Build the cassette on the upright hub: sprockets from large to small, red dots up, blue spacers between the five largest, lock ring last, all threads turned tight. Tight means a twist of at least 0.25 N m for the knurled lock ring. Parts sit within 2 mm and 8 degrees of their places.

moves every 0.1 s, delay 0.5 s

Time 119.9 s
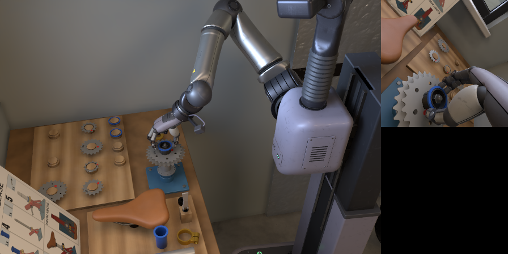C541 R482726482498600503400499494038t513515605i520565605m505565606r492535552e528656551

Rt500499500i500501500m500501500e498504501
Rt500498500i500503500m500503500
Rt500496500i500504500m500504500
hold
hold
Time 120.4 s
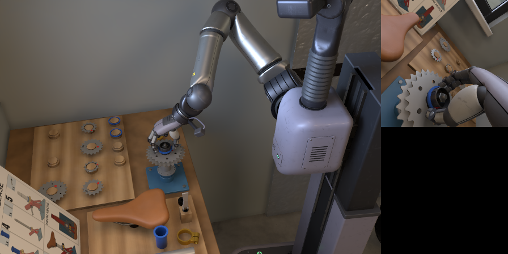C541 R482729482499600503400499494038t513514605i520565605m505565606r492535552e527657550

Rt500497500i500501500m500501500
R501499499t500497500
R501494499t500497500
R501487499
R500480499t500499500r500500501
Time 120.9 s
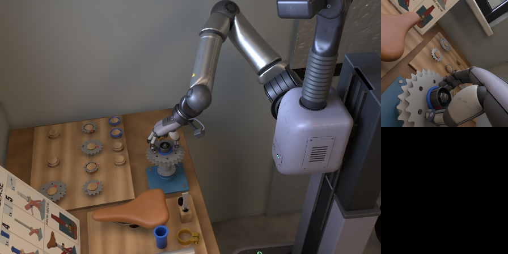C541 R482729482499600503400499494043t513512605i520568605m505568605r492535552e527658551

R500475499500500500500t500501500r500499502
R500473499r500499503
R501473499
R501481498
R501489498
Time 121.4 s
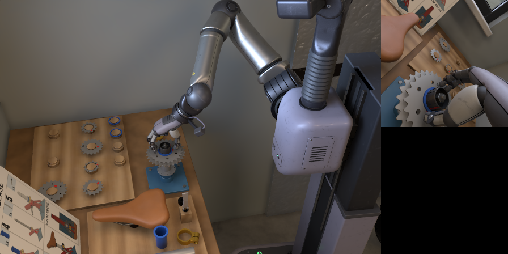C541 R482726482499600503400499494048t513509605i520569605m505569606r492535552e528657551

hold
hold
hold
hold
Rt500498500i499503500m500496498
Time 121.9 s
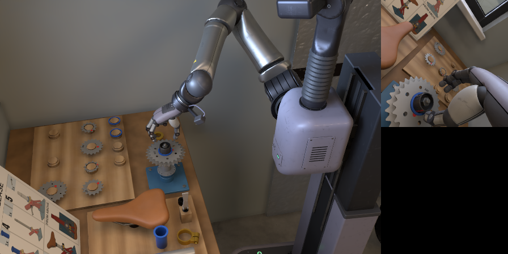C541 R482717482499600503400499494047t513510605i520569605m505569606r492534555e532654552

Rt500492501i497509501m499484491
Rt500485500i496516500m499473476
Rt500482499i495516499m500472466
Rt500487498i495511498m500483467
Rm500494483
Rm501498493
Rm501500496
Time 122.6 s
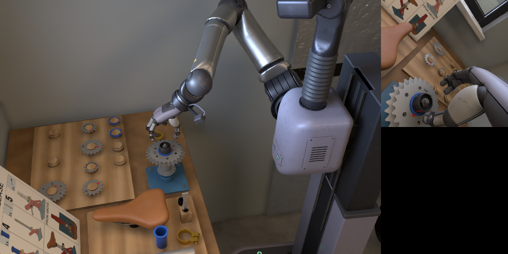C541 R482717482499600503400499494049t513505605i519575606m505559600r492534555e532654552

hold
B501500500
B508500500
B521501500
B536502500
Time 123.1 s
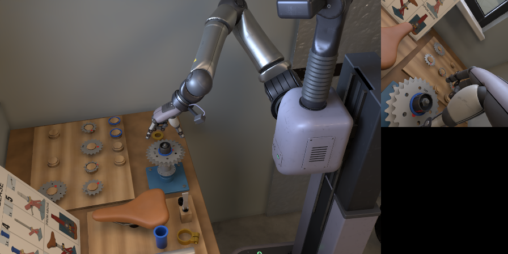C541 R482717482499600503400499494060t513490603i513589604m505536565r492534555e532654552

B549503500
B557503500
B560503500
B559503500
B553503500
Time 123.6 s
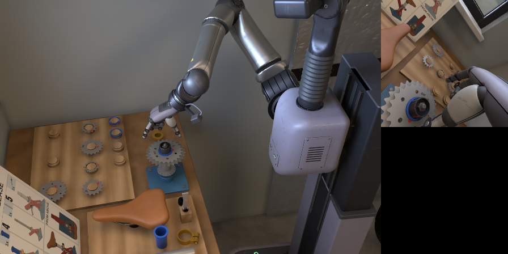C541 R476716481498600503400498494061t513490603i513589604m505537562r492534555e524654550

R501499499 B544503500
B531502501
B516501501
hold
hold
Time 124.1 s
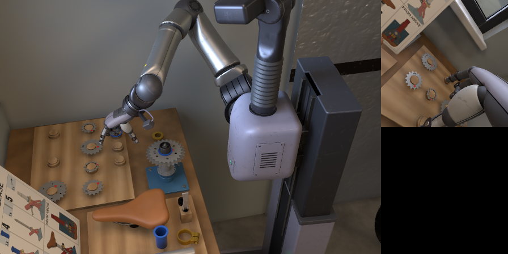C541 R447717476499600503400499494061t513490603i513589604m505537562r492534555e500654546

hold
hold
hold
hold
hold
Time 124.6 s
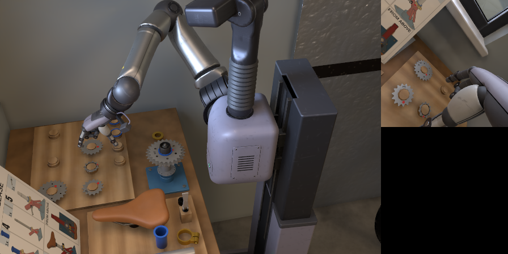C541 R436717474499600503400499494061t513490603i513589604m505537562r492534555e485654544

R499500499500499500500i500498501
R491506497499493501500t500507501i499489498
R482513495499486502500t500511497i500483490
R476518494498481502500t500512495
R473520494498478502500t500512488i501490489
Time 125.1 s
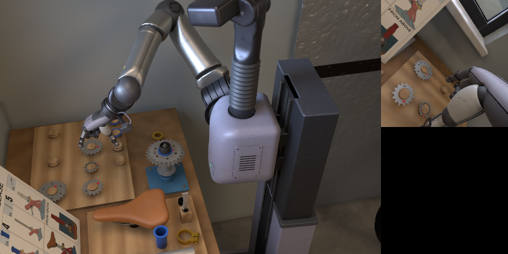C541 R436717474499600503400499494061t513490603i513589604m505537562r492534555e486654543

R472520494498478503500t500512488i500497494
R472520493497478503500t500509491i500496497
R472520493497478503500t500504496i500497499
R473520493497478502500t500502499
R473520494498478502500i500497500m500500499r500500499
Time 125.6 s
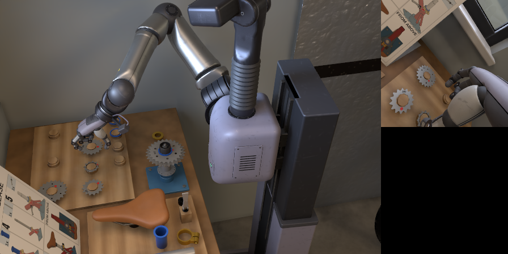C541 R430721472497600501402497478040t513502601i513571595m505537562r492534555e484657544

R473519494498478503500i500499500m499500500r500500501
R472519494498477503500e483522495
R472519493497477503500i500501500r500500501e482528496
R471520493497478503500e481535496
R471520494497478504500m501500500
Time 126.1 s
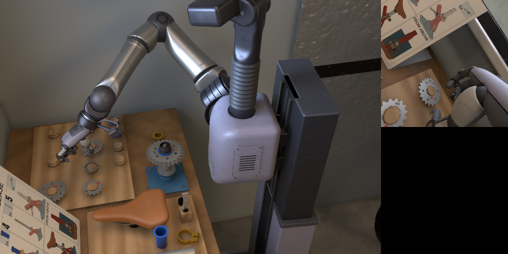C541 R418730470495600496415493448027t513512591i513566591m505537562r492534555e478664545

R472520494498478504500
R474518494498478503500
R482513495498484502500
hold
hold
